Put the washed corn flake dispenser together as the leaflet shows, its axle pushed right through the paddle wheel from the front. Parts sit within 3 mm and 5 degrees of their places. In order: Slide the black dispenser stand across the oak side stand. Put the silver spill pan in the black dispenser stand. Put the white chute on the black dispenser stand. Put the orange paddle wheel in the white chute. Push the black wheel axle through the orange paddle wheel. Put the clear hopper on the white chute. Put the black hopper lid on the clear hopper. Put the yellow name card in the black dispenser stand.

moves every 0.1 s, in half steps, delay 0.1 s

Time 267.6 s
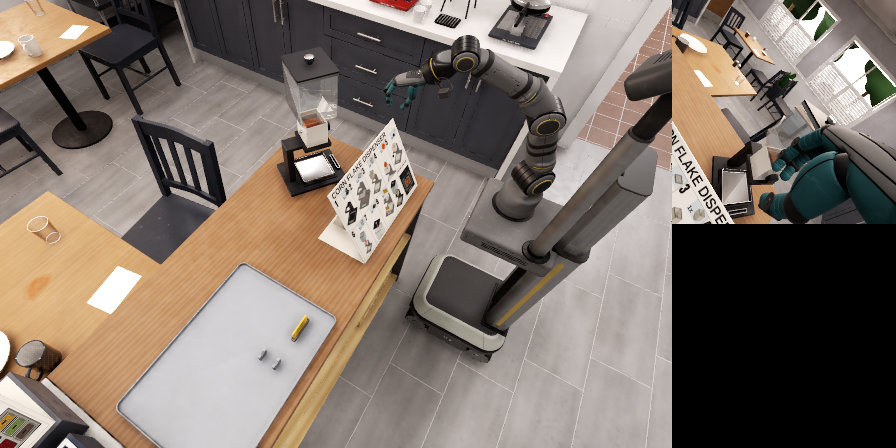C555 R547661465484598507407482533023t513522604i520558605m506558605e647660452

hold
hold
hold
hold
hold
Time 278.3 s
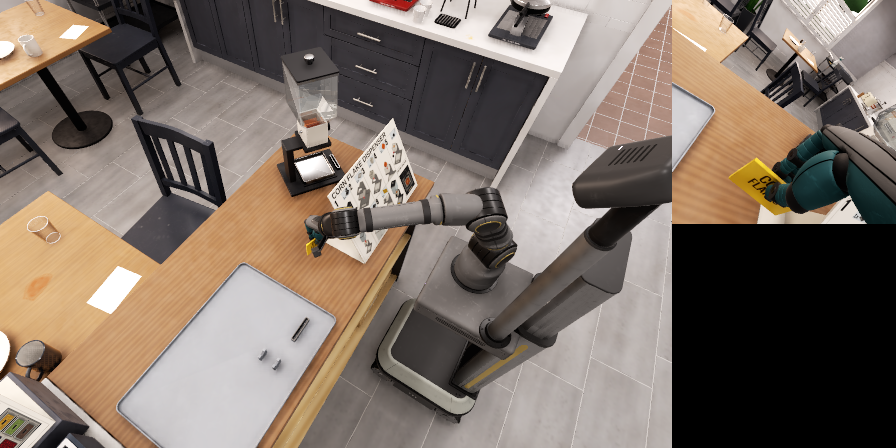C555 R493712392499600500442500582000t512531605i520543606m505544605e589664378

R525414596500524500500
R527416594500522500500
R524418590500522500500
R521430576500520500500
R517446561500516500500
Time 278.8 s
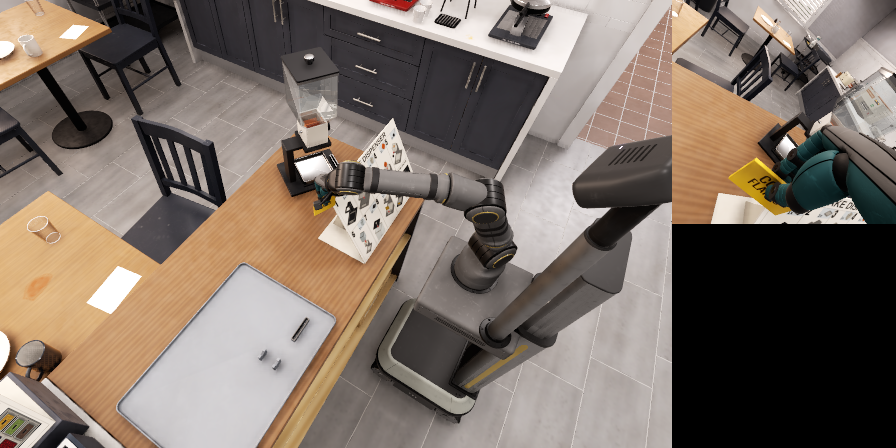C555 R499694411500600500457500590000t512531605i520543606m505545605e589664382

R511468538
R507484519
hold
hold
hold
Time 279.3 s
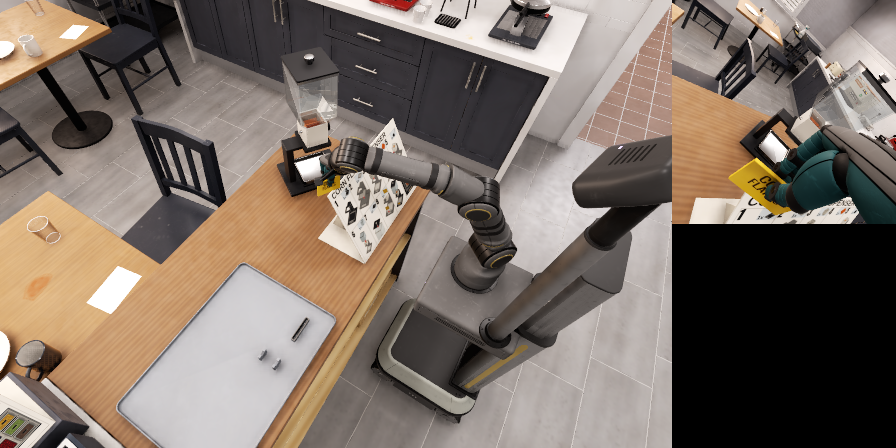C555 R500688417500600500462500592000t512531605i520543606m505545605e588664383

hold
Rt503510497 B500494500
B499485500
B498473500
B497463501
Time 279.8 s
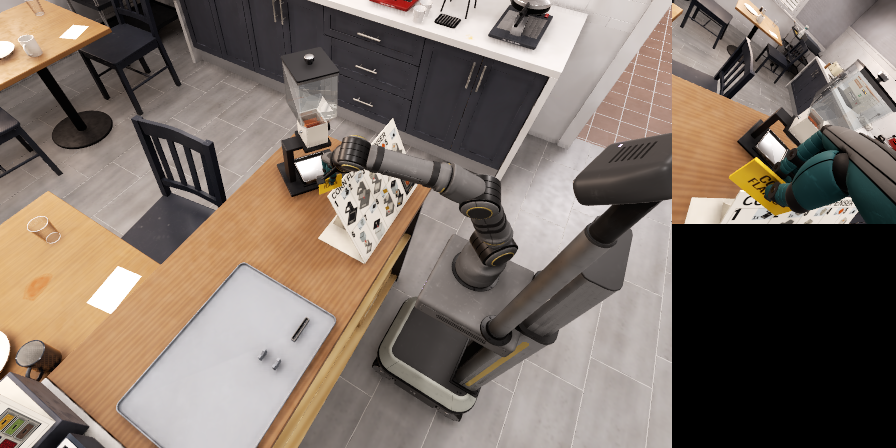C555 R504688422500600500462500592000t512531605i520543606m505545605e591664388

B497454501
B496446501
B496439501
B496435501
B496433500
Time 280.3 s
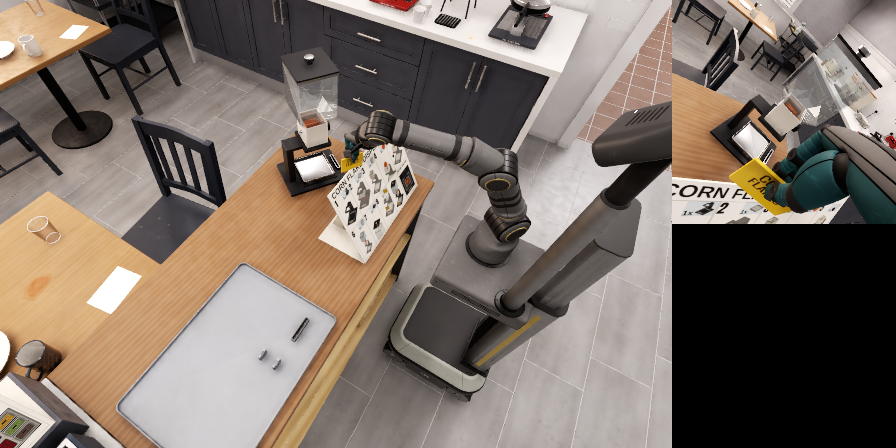C555 R521688445500600500461500592000t512531605i520543606m505545605e609664412

B495433500
B495434501
B496437501
B496442501
B497450501
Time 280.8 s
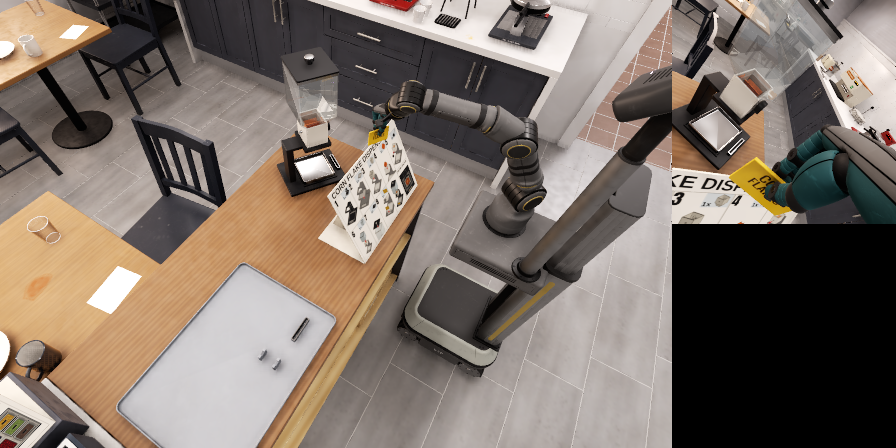C555 R542688473500600500461500592000t512531605i520543606m505545605e629664439

R498500499 B497459501
B498468500
B498479500
B499490500
B500496503
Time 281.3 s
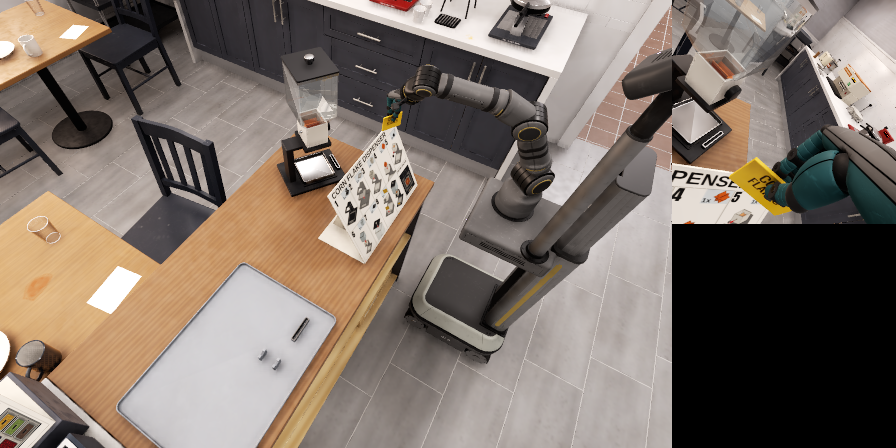C555 R550688485499600500461500592000t512531605i520543606m505545605e637664451

B500496508
B500492515
B500487522
B501482528
B501478535
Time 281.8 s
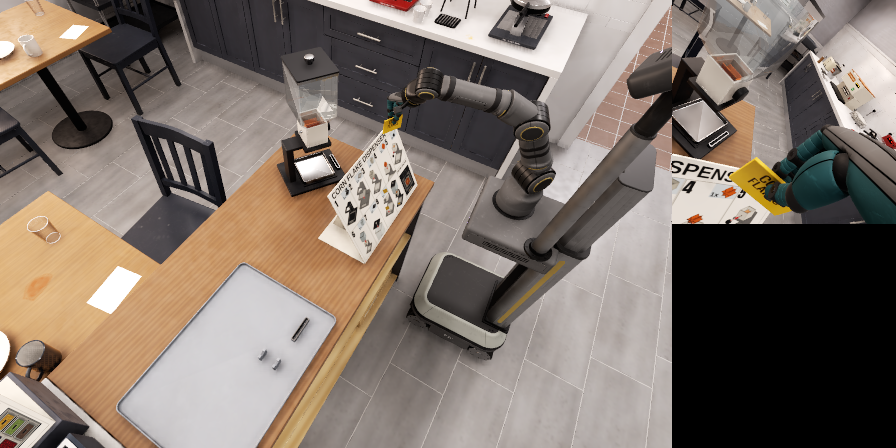C555 R551688481500600500455500589000t512531605i520543606m505545605e640664453

B501475541
B501471547
B502467553
B502464559
Rt501511496m500497499 B502461564
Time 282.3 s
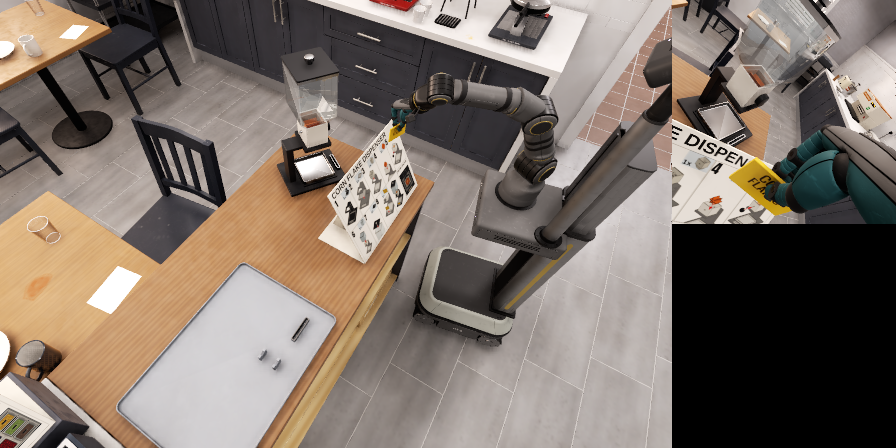C555 R554688471500600500440500580000t512531605i520543606m505545605e647664460

B502459568
B503456572
B503454576
B504452579
B504450581
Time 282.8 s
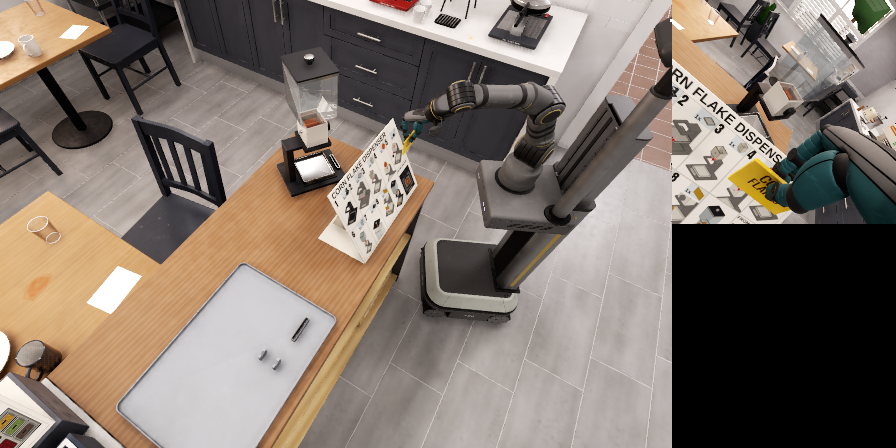C555 R562688458500600500421500561000t512532604i520543606m506545606e655664472

B504449583
B504448585
B504448586
B504448586
B504448586
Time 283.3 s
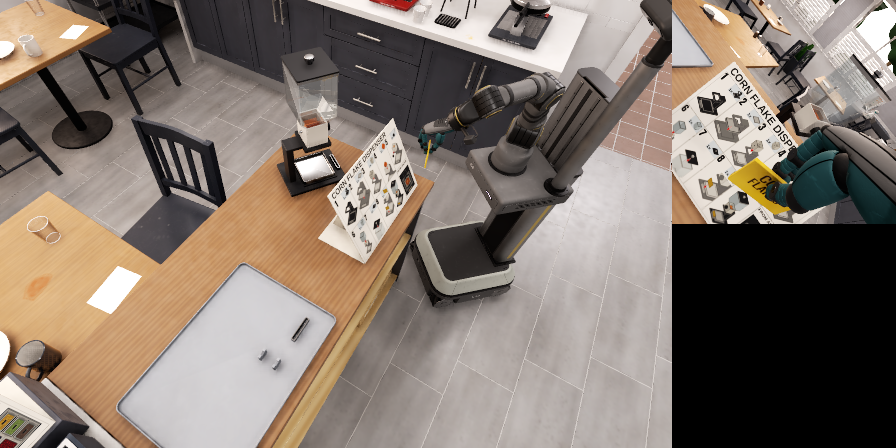C555 R576688446500600500406500533000t512532604i520543606m506545606e659664489

B504448585
B504449584
B504450582
Rt503510497m499496498 B503451580
B503453577
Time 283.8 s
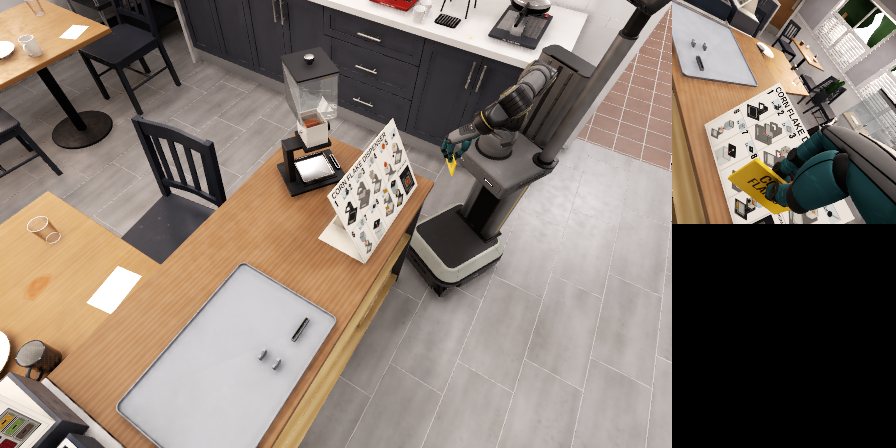C555 R592688439500600500400500503000t512532604i520543606m506545606e658664505

B503456573
B503458569
B502460565
B502463560
B502467554
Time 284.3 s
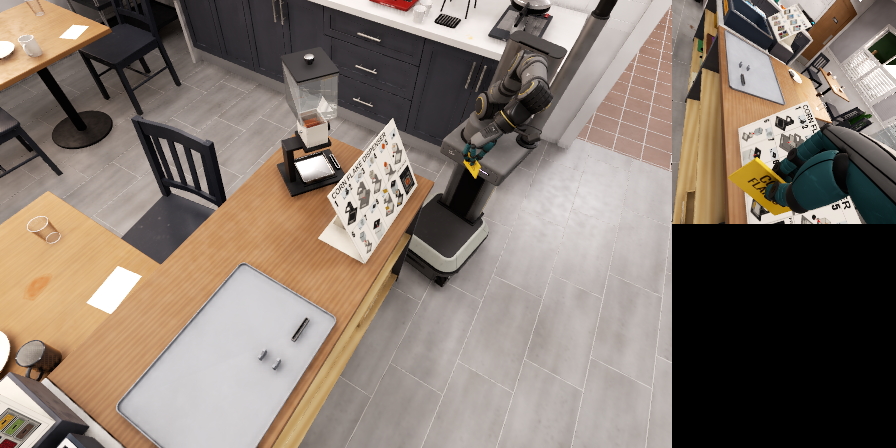C555 R606688438500600500403500477000t512532605i520543606m505545606e654664518

B502470549
B501474543
B501478537
B500482531
B500485524
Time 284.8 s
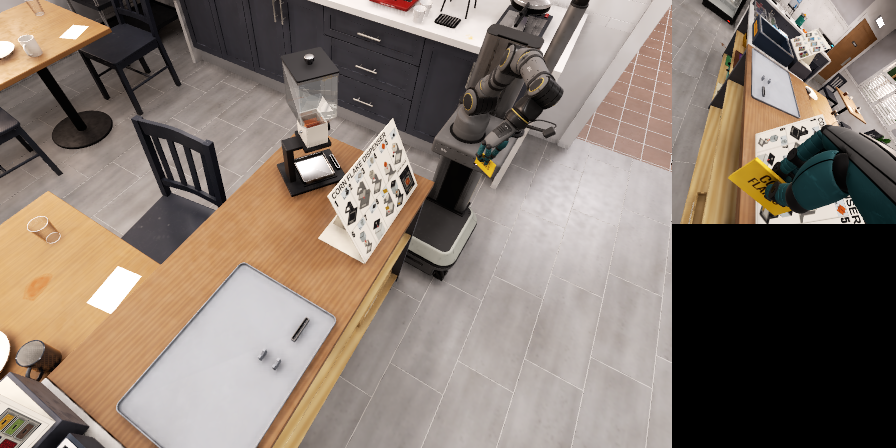C555 R615688438500600500407500463000t512532605i520543606m505545606e650664525

B500489517
B500494510
B500497504
B496493500
B490483499
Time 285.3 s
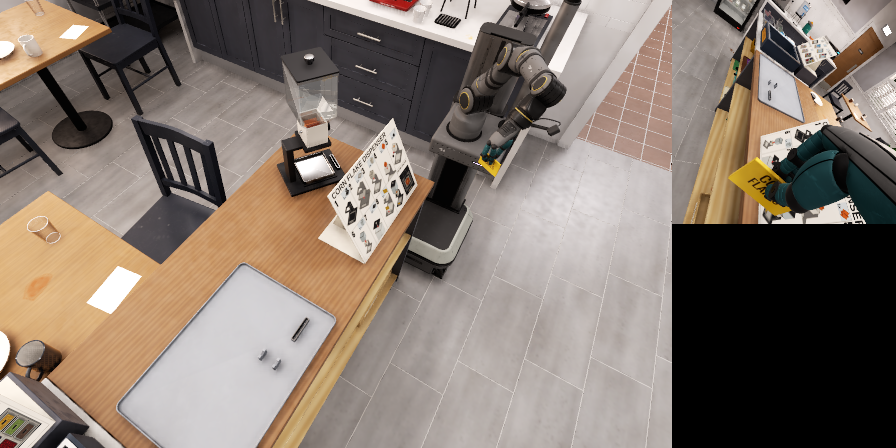C555 R616688439500600500409500460000t512532605i520543606m505545606e648664527

B484472499
B479463500
B475455500
B471449499
B469445499
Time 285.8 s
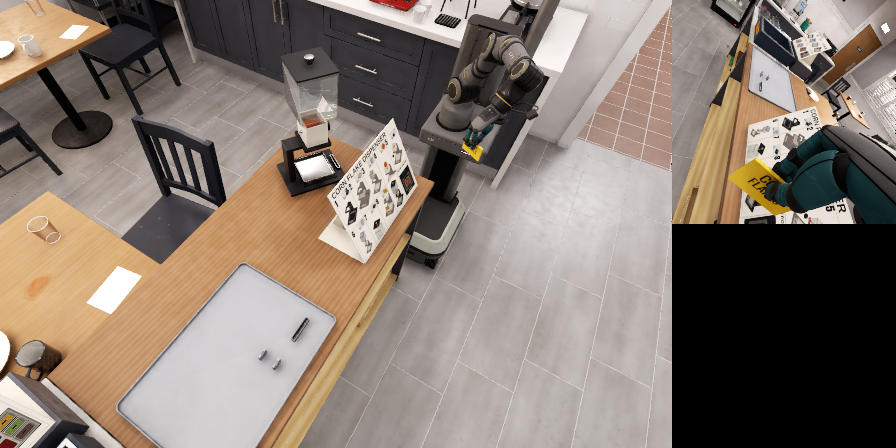C555 R604688460500600500408500460000t512532605i520543606m505545606e636664548

B468443500
B468443500
B469446500
B472451500
B476458500
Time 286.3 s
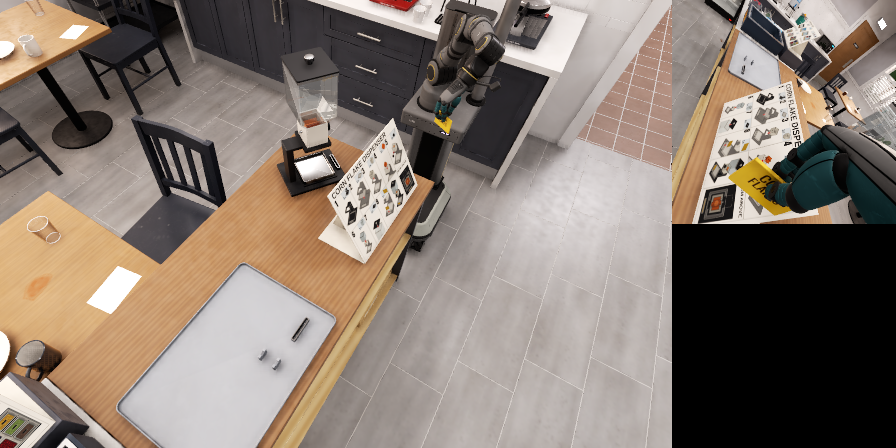C555 R588688490500600499408500460000t512532605i520543606m505545606e620664577

B481466499
B487476500
B493487500
hold
hold
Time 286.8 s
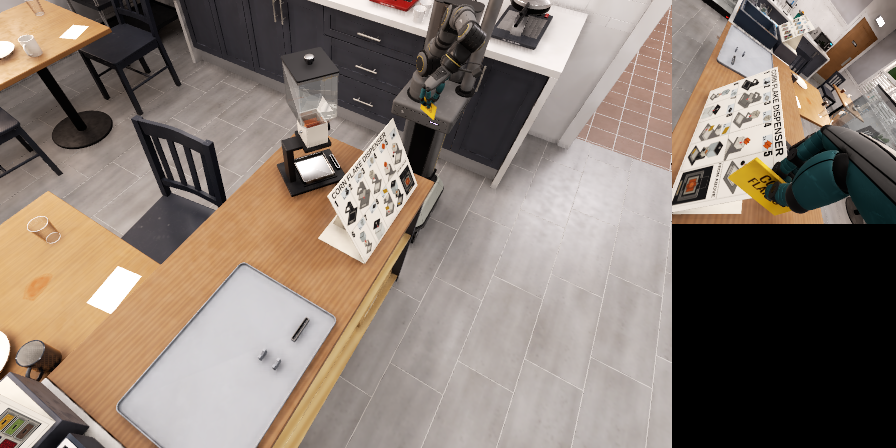C555 R581688501500600499408500460000t512532605i520543606m505545606e614664588

hold
hold
hold
R474482507
R448468516498502499500
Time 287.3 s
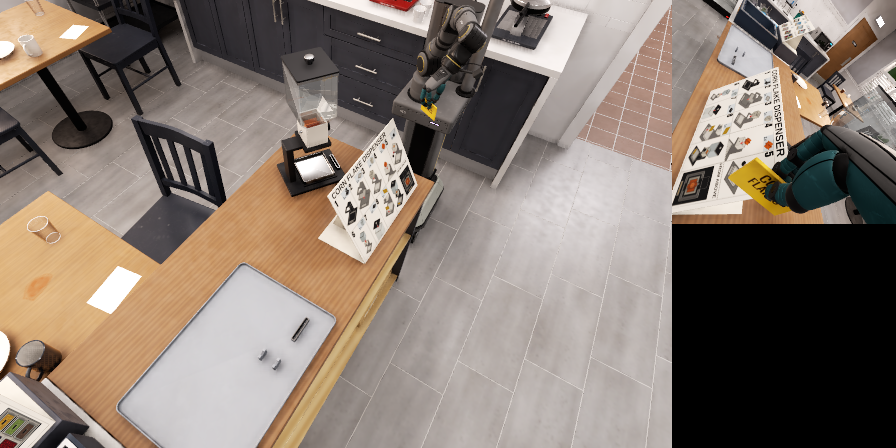C555 R581688500500600500408500460000t512532605i520543606m505545606e613664588

R414468532
R391482545496504499500
R380508555496504499500t501510497
R381532561494504501500
R387554559496504499500
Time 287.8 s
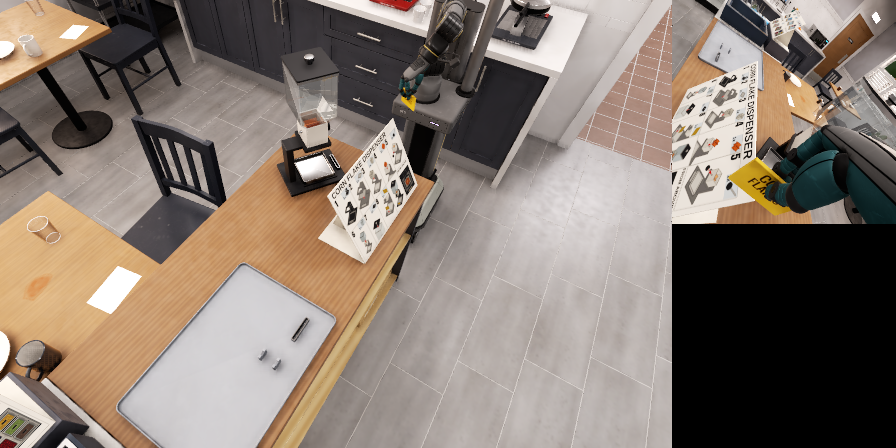C555 R560686509500600497407499462000t512532605i520543606m505545606e608661594

R395570558496504499500
R400582554496504499500
R405590550494504501500
R410596546
R413600541496504499500
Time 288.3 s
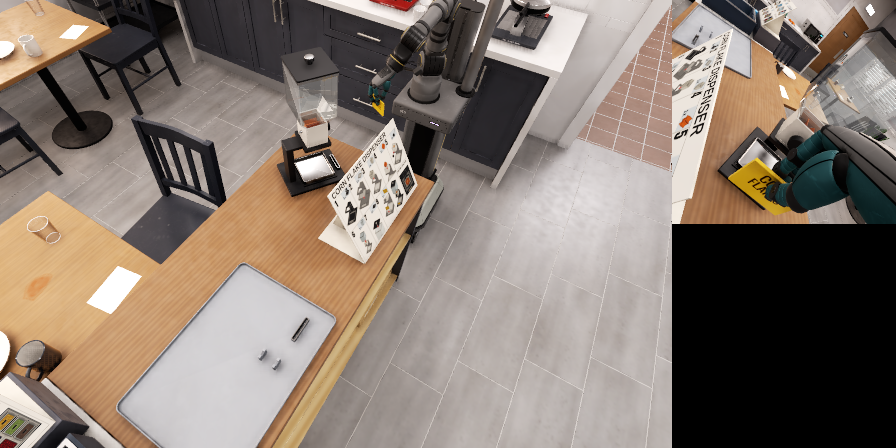C555 R539703521500600494406498465000t512532605i520543606m505545606e604659602

R415604535496504499500
R418608530496504499500
R420612524494504501500
R421614515
R424618503494504501500
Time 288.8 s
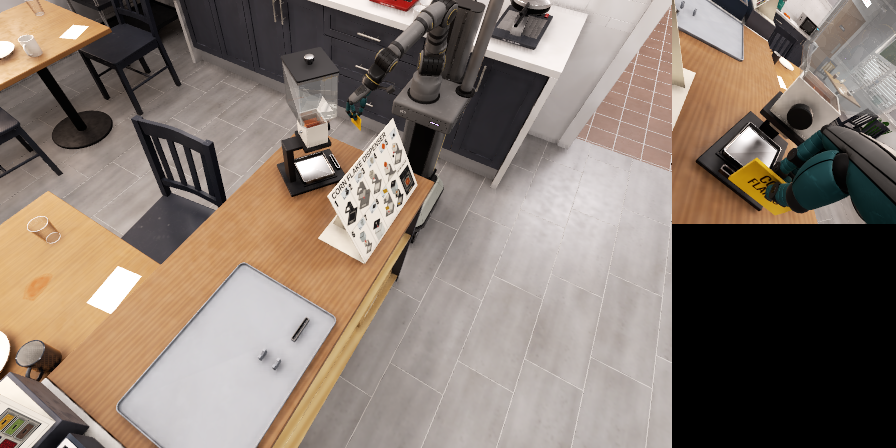C555 R521726527500600491406497467000t512532605i520543606m505545606e600662595

R427618490
R434616473494504501500
R441610459
R455590449496502499500
R466568449496502499500
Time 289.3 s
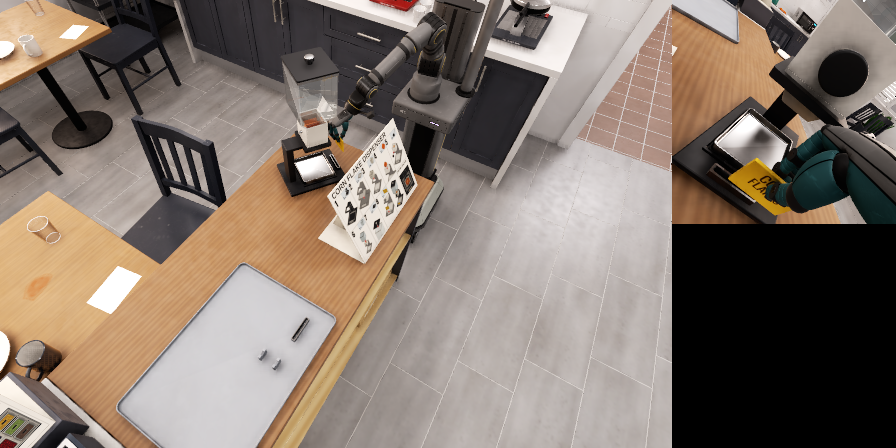C555 R508750522500599488405496470000t512532605i520543606m505545606e589672580

R481540463
hold
hold
hold
hold
hold
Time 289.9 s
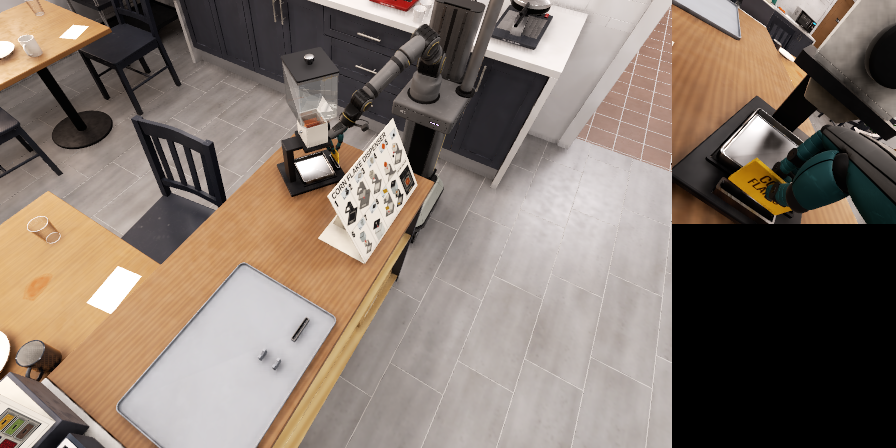C555 R505755517500599487405496470000t512532605i520543606m505545606e586677576

R501508498
R501516498
R500522500
R500520500
R498514503
R497510505
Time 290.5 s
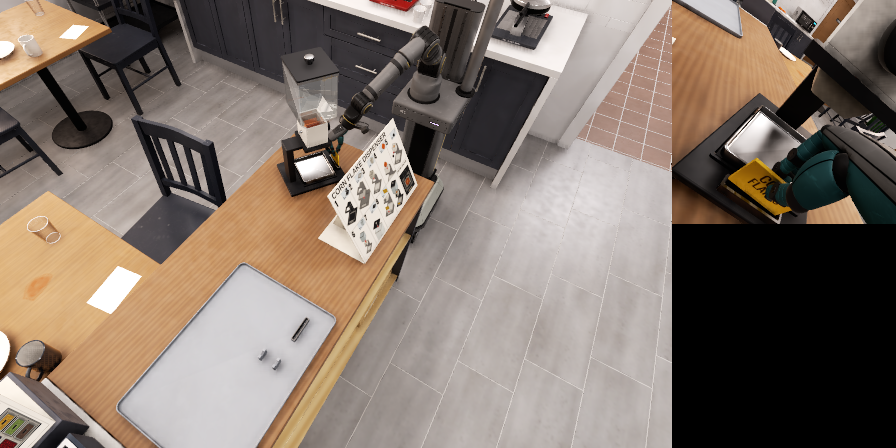C555 R505759517500599487405496470000t512532605i520543606m505545606e586678575

R497506505
R498506503502502501500t503510497
R501508498508502503500
R502508494513500506500
R503510492514500507500
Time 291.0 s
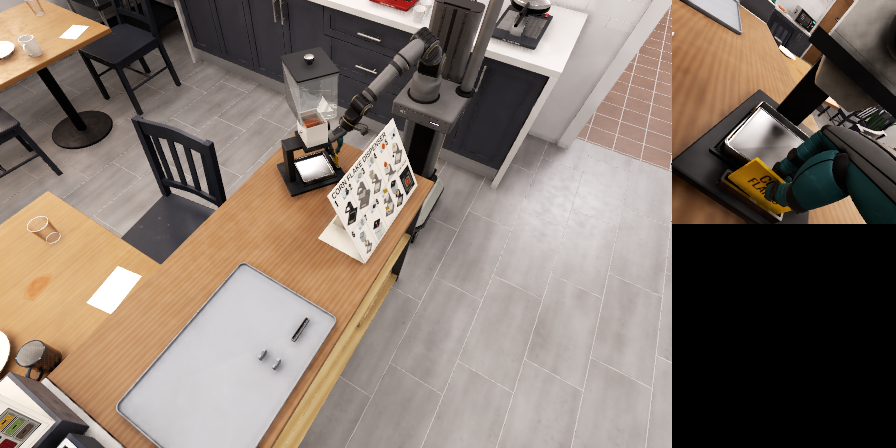C555 R505760517499599489404496471000t512531605i520543606m505545606e587680573

R503510492516500508500
R503508492513500506500
R502506494509500504500
R501504498505500503500
R500502500
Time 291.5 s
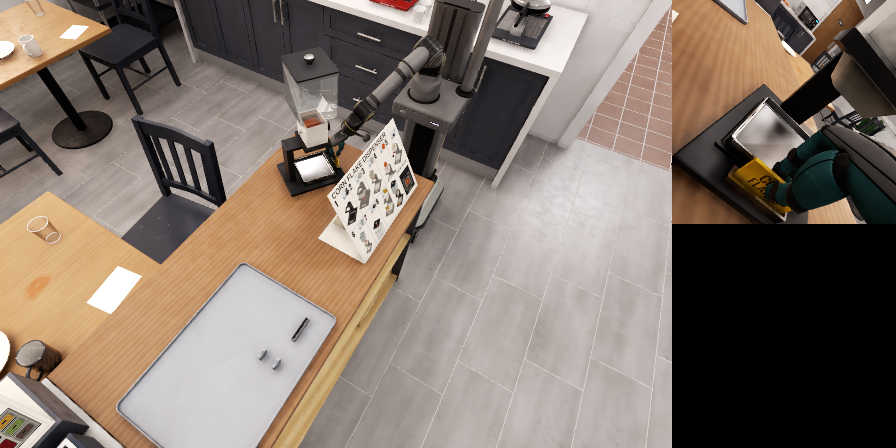C555 R506762516495600499405495470000t512531605i520543606m505545606e589683569

hold
hold
hold
Rt501508497i500498499m500497499
Rt500503499i500499500m500499500
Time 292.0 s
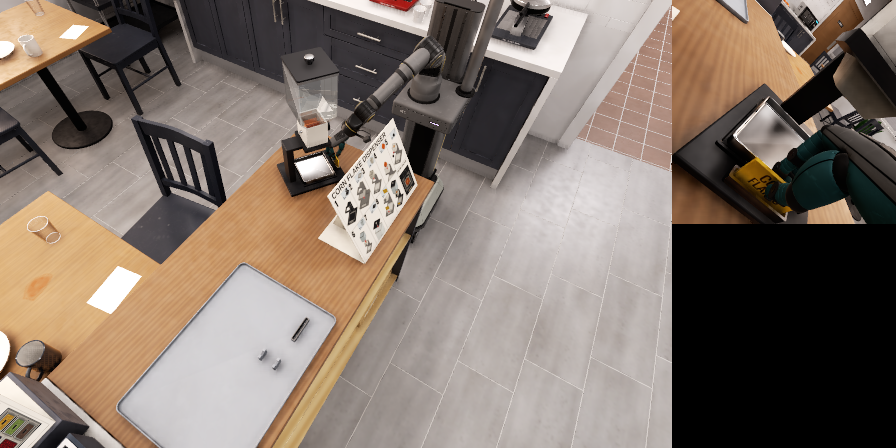C555 R506762516494600499405494470000t512531605i520543606m505545606e590683569

Rt500499500i500501500m500501500
Rt500499500m500502500
Rt500498500i500503501m500502500
Rt500498500i500505501m500503500
Rt501495500i500509501m500506500
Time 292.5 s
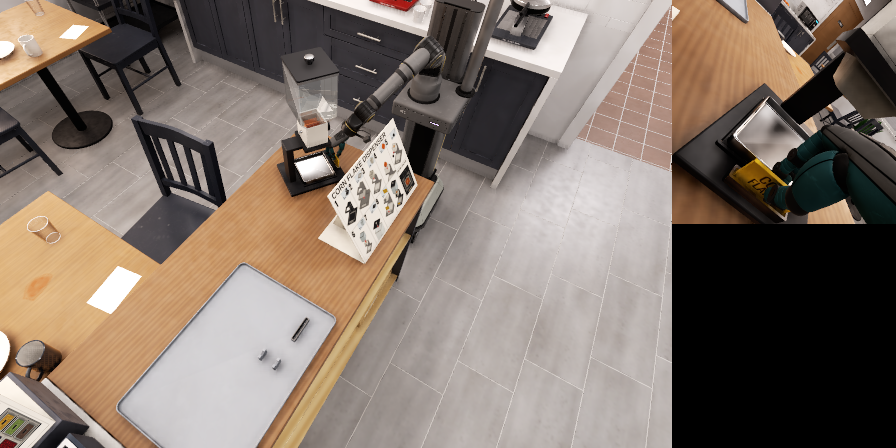C555 R506763516494600499405494470005t512528605i519544606m505547606e590683569

Rt501493500i500512500m500508500
Rt501496500i500510500
Ri501509499
Rt500501500i501503499
hold
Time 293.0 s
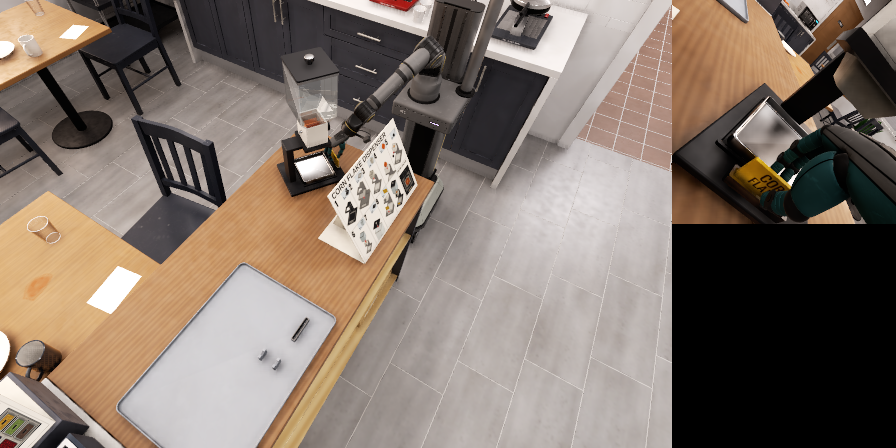C555 R506763516494600499405494470020t513523605i520556606m505555606e590683569

R500494500i500499499
R499474502
R496452507
R487446527
R478454548
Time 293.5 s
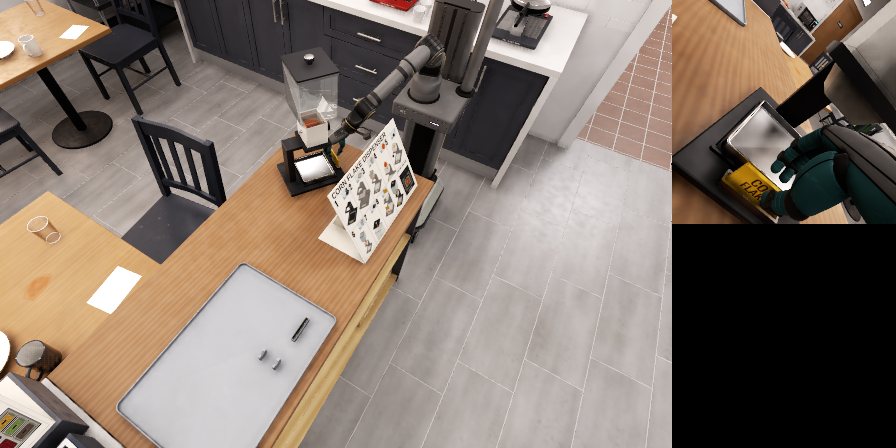C555 R505757517494600499405494470018t513524605i520555605m505555606e590680571

R473468559
R476478554
R483488537
hold
hold
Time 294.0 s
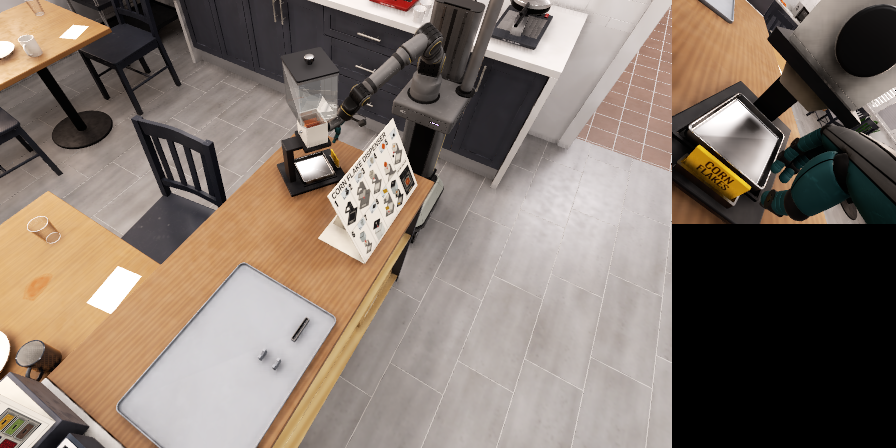C555 R501752527494600499405494470018t513524605i520555605m505555606e588676577

R499500502
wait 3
R503494521t500498499i500502500m500502499
R503490543t500492499i500507500m500507499
R506486564t500487500i500513500m500513500
R505484573t500483500i500516500m500516500
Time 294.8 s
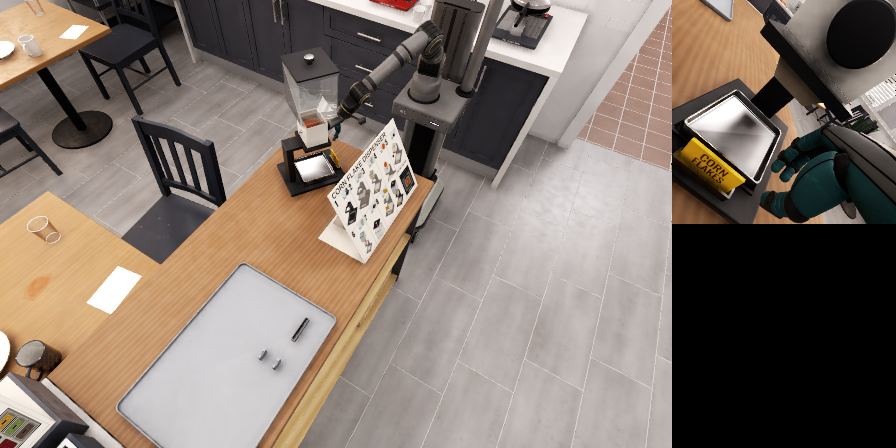C555 R501751531494600499405494470026t512520604i520559605m505559605e589672580

R505482575t500482500i500518500m500518500
R505482575501500498500t500481500i500518500m500518500
R505484568t500482499i500514500m500518500
R506488557
R503492535i500505499
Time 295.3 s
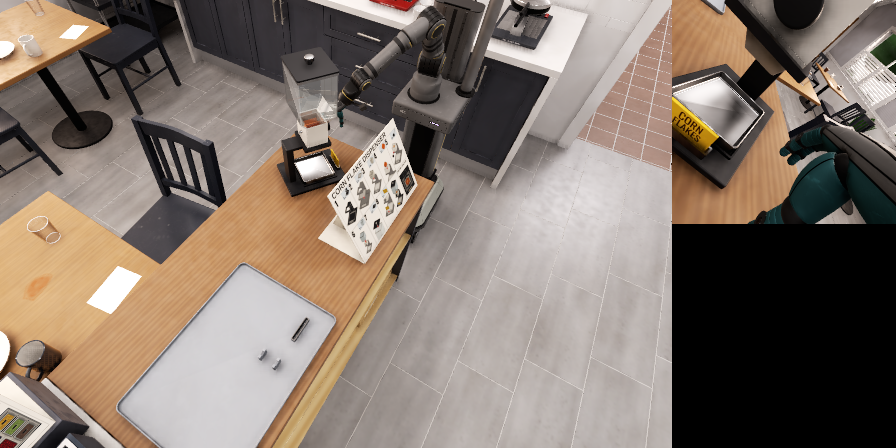C555 R503748546494600499405494470080t512493604i520586605m505586606e591666590

hold
hold
hold
hold
hold
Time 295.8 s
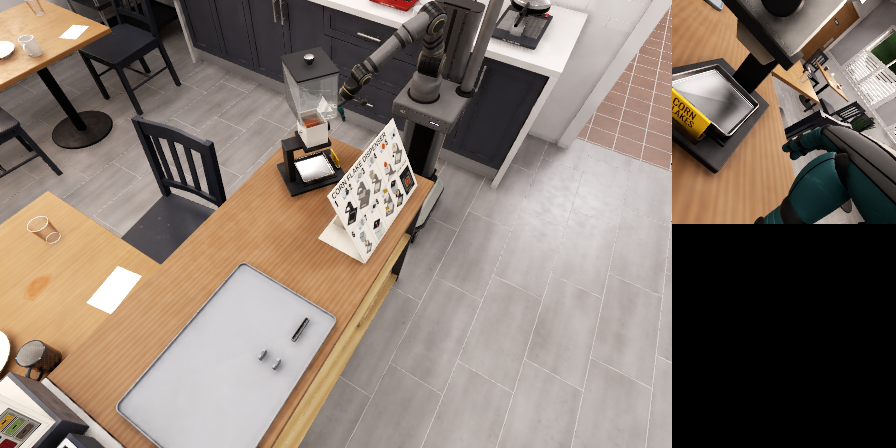C555 R503747550494600499405494470081t512490603i520589604m505590605e592665592

hold
hold
hold
hold
R499500502
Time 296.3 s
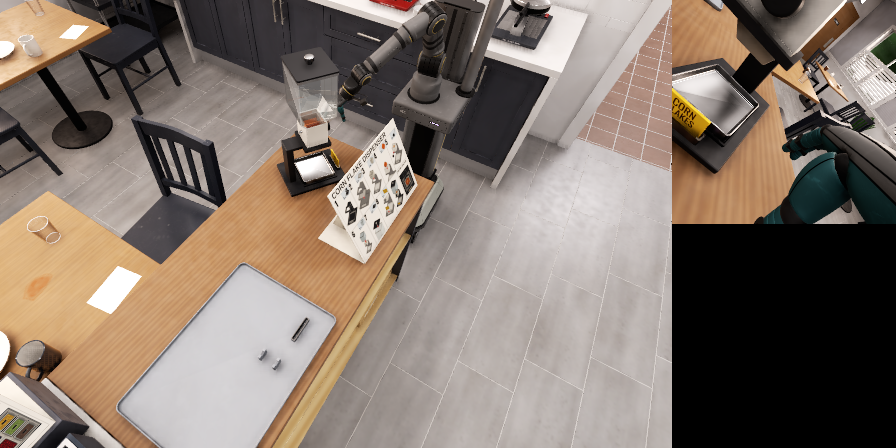C555 R503747550494600499405494470081t512490603i520589604m505590605e592665592

done
